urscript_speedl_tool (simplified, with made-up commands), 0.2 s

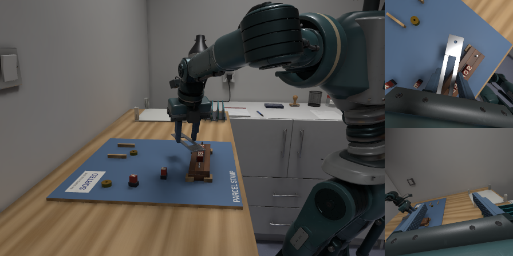R 295 45 1153, -100 7 -1, -1 4 100, 110. L -16 264 792, -9 95 30, 94 -1 33, 37. Base. Camera 363, 0 29 96, 100 -1 0

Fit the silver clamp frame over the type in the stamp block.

right: speedl(in_tool([0.000, 0.000, 0.000, 0.00, 0.00, 0.00]), a=5)
right: rq_move(0)
left: speedl(in_tool([-0.020, 0.072, 0.011, -0.21, 0.06, 0.66]), a=5)
left: rq_move(189)
set_base([0.000, 0.000, 0.00])
